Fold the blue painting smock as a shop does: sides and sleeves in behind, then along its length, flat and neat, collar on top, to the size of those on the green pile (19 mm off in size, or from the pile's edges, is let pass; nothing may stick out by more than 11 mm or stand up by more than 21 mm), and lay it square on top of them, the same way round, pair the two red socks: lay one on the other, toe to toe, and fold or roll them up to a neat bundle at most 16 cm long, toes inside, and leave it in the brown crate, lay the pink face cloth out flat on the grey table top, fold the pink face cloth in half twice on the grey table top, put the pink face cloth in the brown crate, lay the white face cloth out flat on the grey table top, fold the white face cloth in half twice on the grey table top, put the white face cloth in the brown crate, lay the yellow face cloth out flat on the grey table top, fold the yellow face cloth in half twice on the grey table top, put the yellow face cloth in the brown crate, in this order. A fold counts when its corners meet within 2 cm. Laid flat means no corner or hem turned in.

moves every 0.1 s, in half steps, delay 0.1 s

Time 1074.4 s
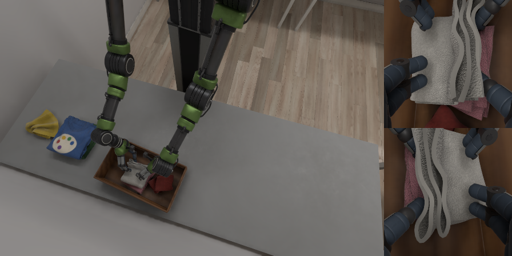C570 R418746283528567431466440428046t500468646i512531647m488531647e419666386 L434746275429567478534560572046t500532646i512469647m488469647e508663343

R498494498 L499494496
R498494498 L499494496
R498494498 L498494498
R499492496 L498492498
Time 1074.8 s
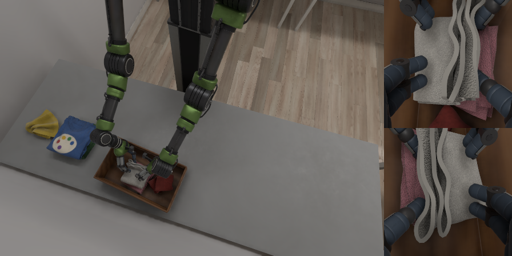C570 R417745282528567431466440428046t500468646i512531647m488531647e419666385 L434745273429567478534560572046t500532646i512469647m488469647e507662342

R498494498 L498494498
R498496498
hold
hold
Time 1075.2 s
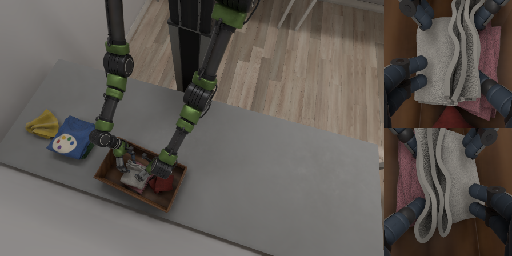C570 R417745281528567431466440428046t500468646i512531647m488531647e418665384 L434745273429567478534560572046t500532646i512469647m488469647e507662341

L502496502
hold
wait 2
R501498506 L503500505500502500500
R502500513502498500500 L507500509500504498500
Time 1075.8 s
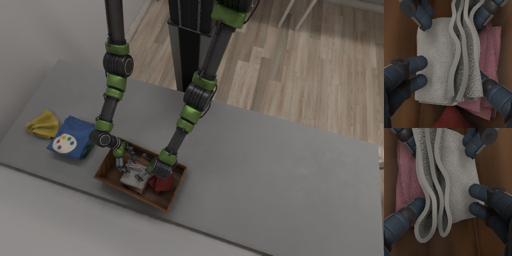C570 R417745281528567431466440428046t500468646i512531647m488531647e418665384 L434745273429567478534560572046t500532646i512469647m488469647e507662341

R502502514502496500500 L508500512500506498500
R501504516502494500500 L508500512500506498500
R502504514502496500500 L508500512500506498500
R502502514504496501500 L508502512500506498500
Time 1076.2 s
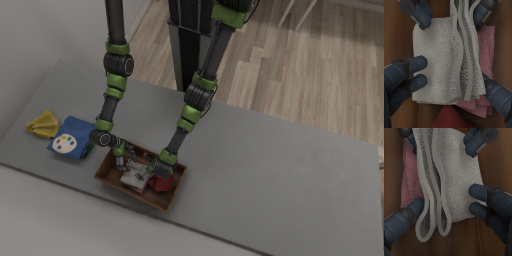C570 R417745282529568432468440427046t500468646i512531647m488531647e418665385 L435745274429568480537559571046t500532646i512469647m488469647e507662342

R498500514502496500500 L510502510502506498500
R492500513502494500500 L513500506502506498500
R490502512502494500500 L514498502
R488500510502494500500 L514500502500504500500
